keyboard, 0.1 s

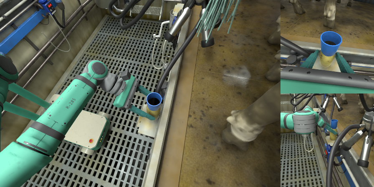R 23 512 199, 74 62 -25, -32 0 -95, 75. Camera 1571, -6 88 47, 100 7 0

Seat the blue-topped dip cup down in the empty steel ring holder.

> x3
